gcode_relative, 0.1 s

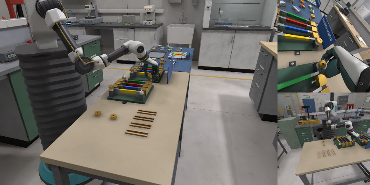R 513 -359 939, 0 0 -100, 100 9 0, 23, tips 14 26 124, 22 66 125, 4 64 125, -12 59 121, -28 61 109. Base. Camera -121 -1361 1381, 43 79 -43, 87 -49 -1

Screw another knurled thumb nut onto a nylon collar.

G91 G1 X0.0 Y0.0 Z0.0 A0.1 B-0.2 C-10.2 S8.4
M100 (thumb) 0.1 -1.8 0.2
M100 (index) -0.4 1.3 0.9
